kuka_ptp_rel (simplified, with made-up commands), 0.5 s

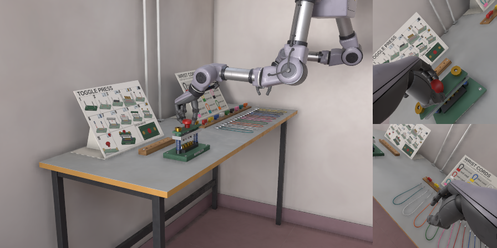R joints -23 22 119 31 -58 -5, 352 -299 182, -4 13 -99, 96 26 0, 13, tips 15 27 125, 22 67 126, 5 43 74, -11 40 66, -27 38 59. L joints -2 11 95 19 -57 -15, 466 311 138, 0 0 -100, -97 23 0, 34, tips 19 -21 124, 23 -70 125, 5 -70 125, -12 -42 57, -27 -39 52. Torso joints 674. Base. Camera -310 1688 496, 48 -85 -23, -87 -49 0

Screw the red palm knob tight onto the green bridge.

R: PTP_REL {A1 0.05, A2 0.03, A3 -0.02, A4 0.02, A5 -0.01, A6 0.01}
L: PTP_REL {A1 3.47, A2 5.17, A3 -2.81, A4 17.53, A5 -6.67, A6 -22.17}
L: GRIP(19.6)
L: SET_thumb({thumb_x -4.6, thumb_y 5.8, thumb_z 1.1})
L: SET_index({index_x -0.2, index_y -2.4, index_z 0.9})
L: SET_middle({middle_x 0.0, middle_y -1.0, middle_z 0.6})
L: SET_ring({ring_x -0.1, ring_y -1.1, ring_z -0.5})
L: SET_little({little_x -0.3, little_y -1.1, little_z -1.0})
